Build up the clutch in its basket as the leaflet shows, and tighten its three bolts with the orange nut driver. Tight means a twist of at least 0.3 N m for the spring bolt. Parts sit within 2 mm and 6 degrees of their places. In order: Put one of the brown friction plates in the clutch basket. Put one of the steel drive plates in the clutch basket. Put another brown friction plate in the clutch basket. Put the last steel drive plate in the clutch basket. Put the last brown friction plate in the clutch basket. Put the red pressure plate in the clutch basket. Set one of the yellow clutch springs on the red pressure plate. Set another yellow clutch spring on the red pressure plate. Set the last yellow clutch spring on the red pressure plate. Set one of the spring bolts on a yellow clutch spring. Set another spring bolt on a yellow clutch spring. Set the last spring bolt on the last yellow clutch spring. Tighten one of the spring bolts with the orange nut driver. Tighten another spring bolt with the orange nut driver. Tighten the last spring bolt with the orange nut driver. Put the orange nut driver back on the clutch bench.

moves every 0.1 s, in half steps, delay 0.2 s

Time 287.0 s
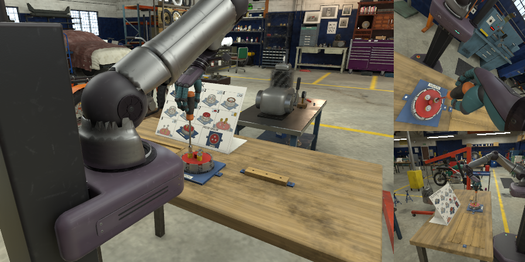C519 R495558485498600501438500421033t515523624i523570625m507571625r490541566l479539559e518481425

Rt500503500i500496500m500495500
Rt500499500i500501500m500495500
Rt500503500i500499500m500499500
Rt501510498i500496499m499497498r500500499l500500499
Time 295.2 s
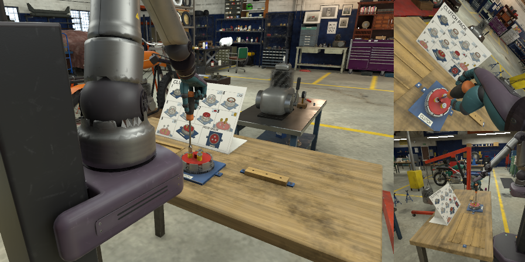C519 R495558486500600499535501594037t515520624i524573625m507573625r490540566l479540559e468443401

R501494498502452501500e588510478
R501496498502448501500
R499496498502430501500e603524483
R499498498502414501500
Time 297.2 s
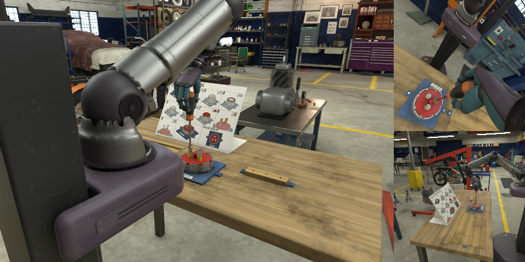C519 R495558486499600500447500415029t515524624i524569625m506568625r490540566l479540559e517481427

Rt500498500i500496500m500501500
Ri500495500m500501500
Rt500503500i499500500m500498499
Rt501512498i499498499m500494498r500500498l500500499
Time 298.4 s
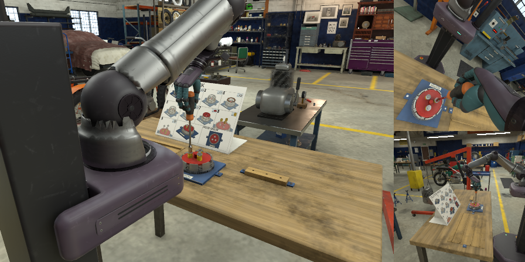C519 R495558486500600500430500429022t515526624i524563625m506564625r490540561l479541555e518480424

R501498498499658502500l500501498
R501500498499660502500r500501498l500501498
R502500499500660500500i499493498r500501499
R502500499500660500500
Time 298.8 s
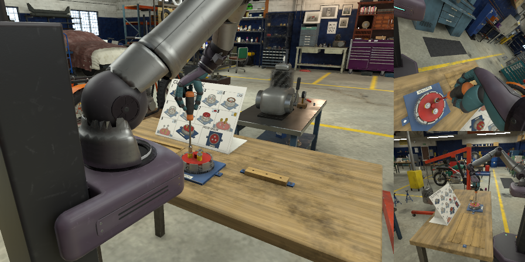C519 R494558486501600500400501503022t515527624i523563625m507564625r490541558l478541552e521469409

R505500497502654501500
R506500495502640499500m499490496r500501499
R506502495502626499500
R504500495501608498500
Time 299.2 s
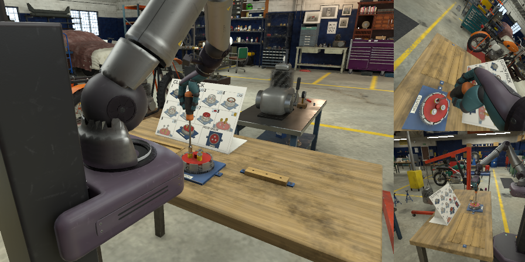C519 R494558486500600499437501578022t515527624i523563625m507564626r490542557l478542551e510455396

R503500497502586499500
R501500496502566499500e400476514
R501500496502554499500
R501500496500550500500
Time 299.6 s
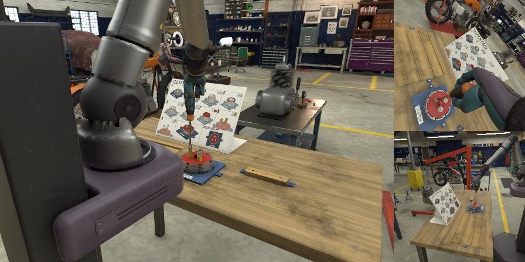C519 R495558486500600499494501600022t515526624i523563625m506564625r490542556l478542551e490445396

R501500496500548500500e404494522
R499500496500546500500
R501500496501548498500
R501500496501550498500e393510525
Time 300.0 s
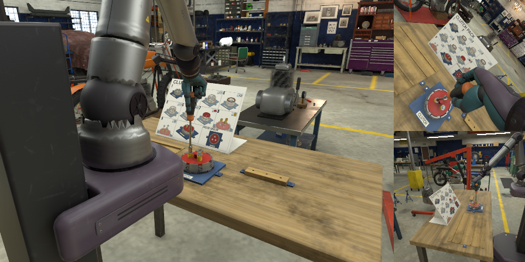C519 R495558486499600499523501597022t515526624i523563625m506564625r490542556l478542551e475443399

R501500496501550498500
R501500496501552498500e399520524
R501500496499552498500
R501500496499554498500e407528525
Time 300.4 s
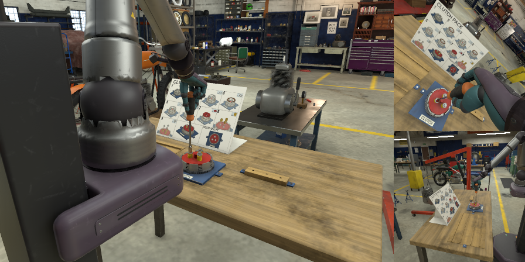C519 R495558486499600500548501588022t515526624i523563625m506564625r490542556l478542551e460444403

R501500496499576498500
R503500497499606498500
R501500498499634498500
R499500498499648498500
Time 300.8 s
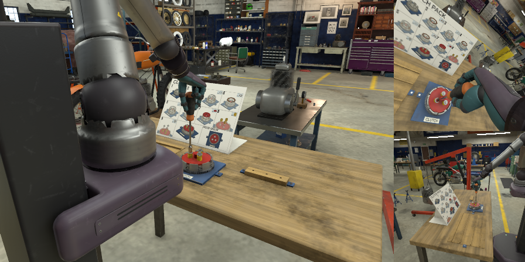C519 R495558486499600500573501569022t515526624i523563625m506564625r490542556l478542551e445448407

R497500497499654498500
R497500495499656498500
R495500496499656498500
R495500496498658499500
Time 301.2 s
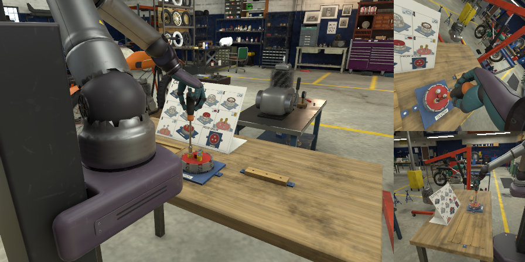C519 R496558486499600500600501500022t515526624i523563625m506564625r490542556l478542551e425463418

R495500496498658499500
R497500495498658501500
R497500495497656503500
R497500495497654503500
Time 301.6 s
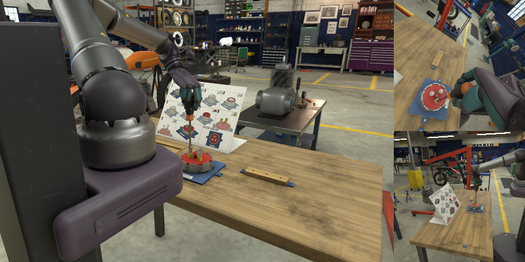C519 R495558486500600502565501424022t515526624i523563625m506564625r490542556l478542551e427479435

R497500495497622503500
R499500496497576503500
hold
hold
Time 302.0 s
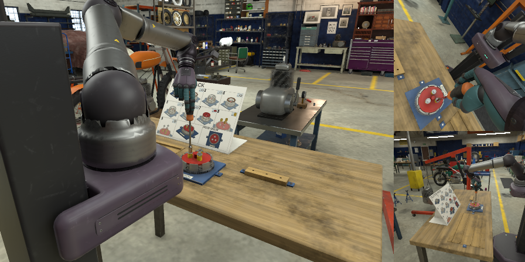C519 R495558486501600501489501401022t514526624i523563625m506564625r490542556l478542551e441487446

R499500498
hold
Rt503516496i499494498m499491497
Rt501507499i500497500m500496499
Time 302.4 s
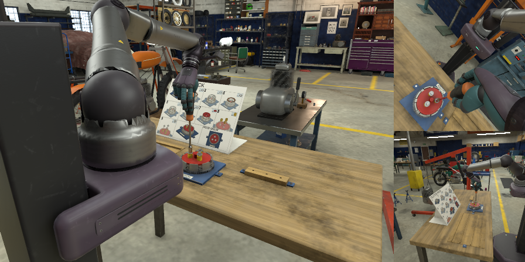C519 R495558486500600500474500403022t514526624i523563625m506564625r490542556l478542551e444487448

Rt500499500i500501500m500501500
Rt500498500i500503500m500503500
Rt500496500i500505500m500504500
Rt501494500i500509500m500508500r500498502l500499501
Rt501496500i500507500r500498506l501498505
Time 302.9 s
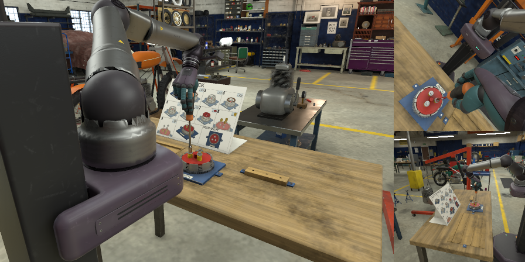C519 R495558486500600500474500403027t514524624i523565625m506566625r490542556l478542551e444487448

Rt501499500m500504500l500499504
Rl500499503
R501494496500470500500r500500502l500500502
R501488496500426500500r500500502e452490478
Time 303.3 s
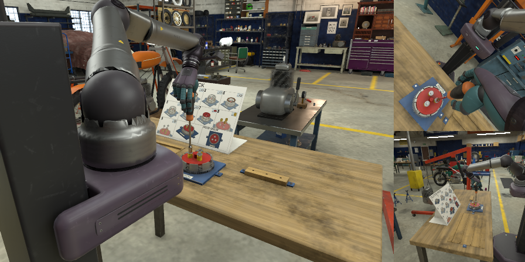C519 R495558486500600500474500403038t515520624i523573625m506573626r490540561l478540555e444487448

R499482496500388500500r500500502l500500502e426476459
R499478496500366500500r500500502e414460439
R501476498501358498500r500500502l500500502
R502476499501354498500r500500502
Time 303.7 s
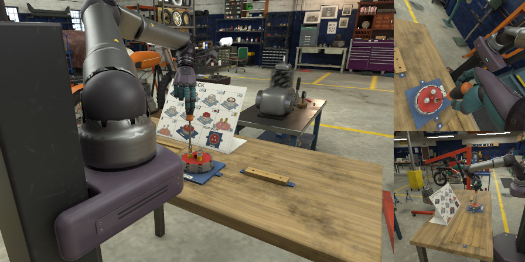C519 R495557486499600500513500401037t515521624i523573625m506573626r490540564l478540557e439486445

R502476499499352498500l501500501
R501476498499352498500l501499501
R499482498499352498500
R499488498501352498500
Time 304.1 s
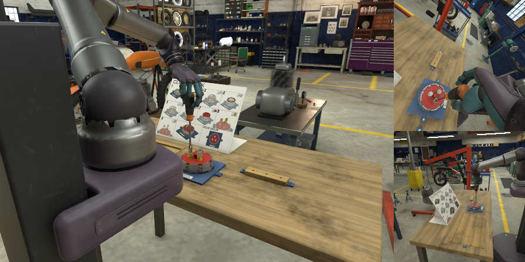C519 R495553486499600500579501439037t515521624i523573625m506573626r490540566l479540559e426475432

R499494498501352498500
R499498498501354498500
R497500497502362501500
R496500499502376501500
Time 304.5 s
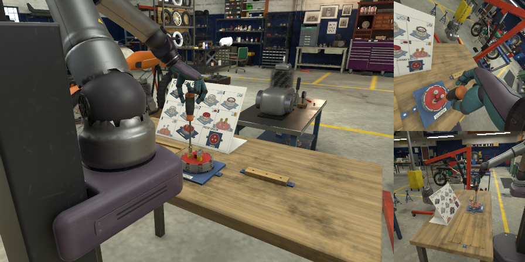C519 R496551486499600499599501515037t515521624i523573625m506573626r490540566l479539560e427460414

R496498499502388501500e636438442
R496496499504406499500
R499494498504422499500e611470462
R501492498504434499500
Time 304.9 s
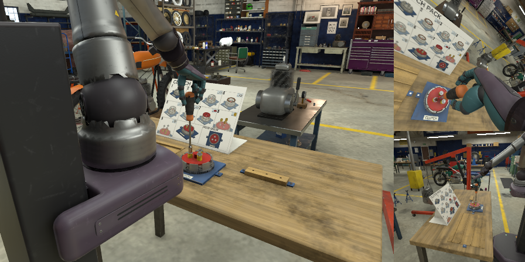C519 R495552486499600498567502574037t515521624i523573625m506573626r490540566l479539560e446446403

R501492498504440499500e593486473
R502494499502444501500e588492478
R501494496502440501500
R501494498502436501500e584502485
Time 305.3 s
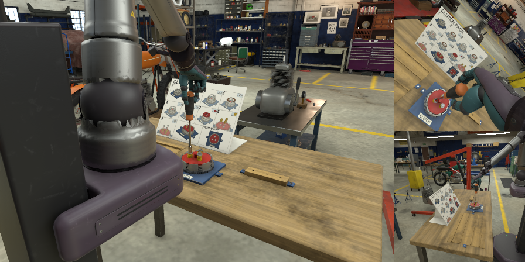C519 R495552486500600499536501593037t515521624i523573625m506573626r490540566l479539560e463442398

R501494498502430501500
R501494498504426501500
R500494500504412501500
R501496498502390501500
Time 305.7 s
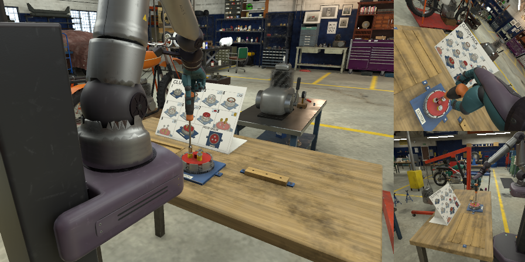C519 R495552486500600498502502600037t515521624i523573625m506573626r490540566l479539560e476442395

R501496498502372501500
R501496496501360502500e592548554
R502498494501356502500
R502500492501354502500
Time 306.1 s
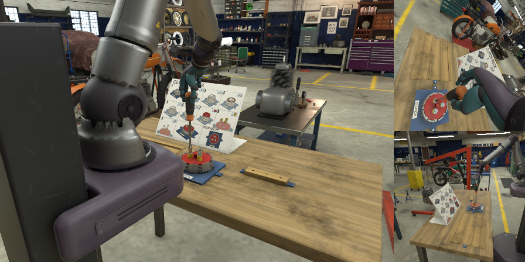C519 R494552486501600499446501584037t515521624i523573625m506573626r490540566l479539560e489446397

R504500493499382502500
R506502493499426502500
R504500495500464500500
hold
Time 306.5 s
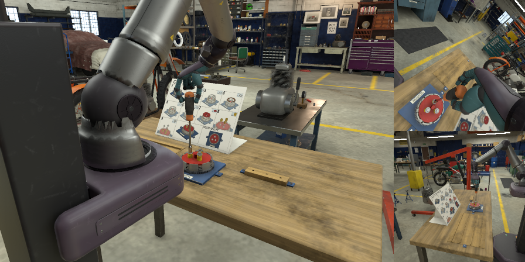C519 R494551486500600500404500527037t515521624i523573625m506573626r490540566l479539560e502455407

hold
hold
hold
Rt500501500m500498500
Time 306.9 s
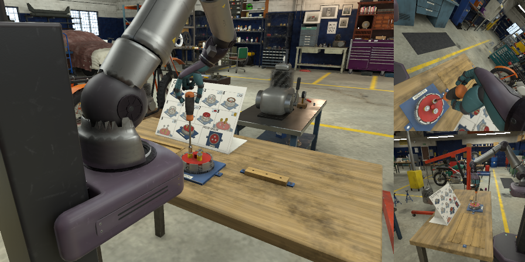C519 R495551486500600500401500517037t515521624i523573625m506573626r490540566l479539560e504457410

Rt500505500i500496500m500495500
Rm500495500
Rt500505500i500496500m500494500
Rt500504500i500496500m500494500
Rt500499500i500496500m500499500
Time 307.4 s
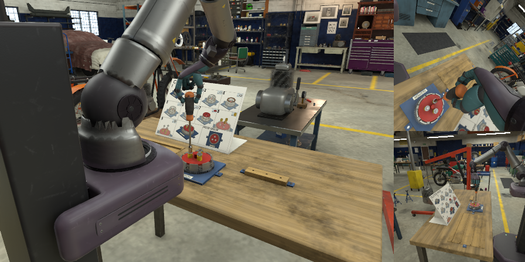C519 R495551486500600500401500517030t515524624i523570625m506569626r490540566l479539560e504457410

Rt500502499i501500500m500498499
Rt502519495i499494498m500491496r500500498l500501499
Rt503534488i498487496m499484493r500500497l500500497
Rt504540483i497481494m499480491l501500497
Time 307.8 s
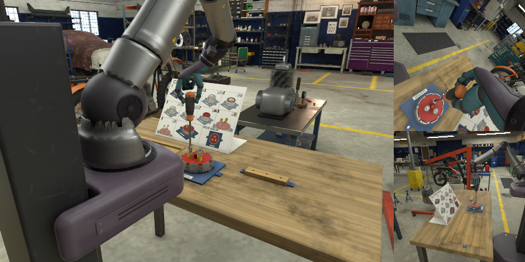C519 R495551486500600500401500517029t515524624i524568625m506567626r490540566l479539560e504457410

Rr500500497l501500497
R499498498500516500500i498480493m499479491r500500497
R501498498500538500500l500500498
R501498498500560500500r500500497l500500498
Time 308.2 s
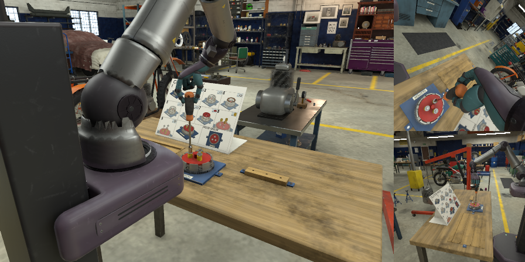C519 R495551486500600500401500517024t515527624i523568625m506566625r491540562l479539556e504457410

R501500496500572500500
R501498496500578500500t507538483r500501497l500501498
R501498496500578500500
R501498498500580500500
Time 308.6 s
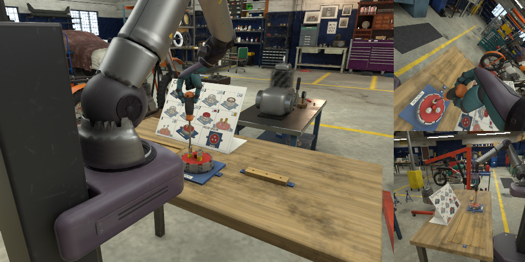C519 R495552486500600500411500546024t512527624i525566625m506566626r491540559l479539554e501454406

R501498498500580500500r499501499l500501499
R501498498500580500500
R501500496501580498500
R501500496501580498500t511538482r500501499l500501499
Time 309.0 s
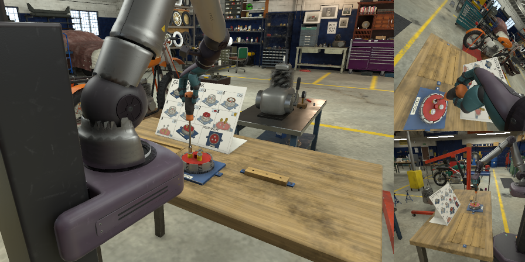C519 R495551486500600499439500580024t512527624i525566625m506566626r490541557l479541552e494448399

R501498496502578499500
R501498498502564501500
R501498498502540501500
hold
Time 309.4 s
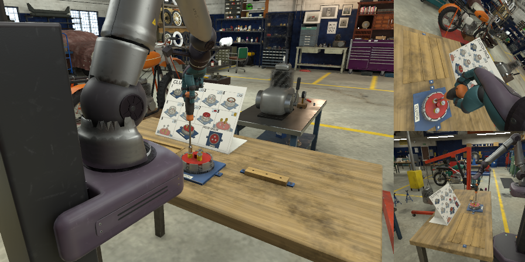C519 R495552486500600499478501598024t511527624i525566625m506566626r490542556l478542551e486444395

Rt513539482m499479490r500501499
hold
hold
R501498496500506500500
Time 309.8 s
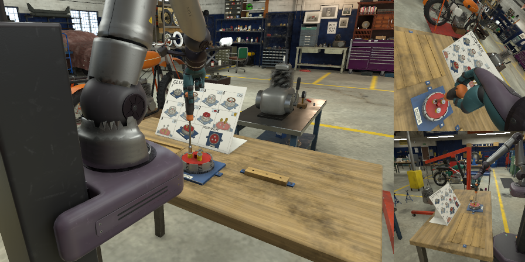C519 R495552486500600500490500599024t511527624i525566625m506566626r490543556l478542551e482443394

R501500496500526500500
R501500496498548499500t514539482i496481493
R499500496498560499500
R499500498501562498500
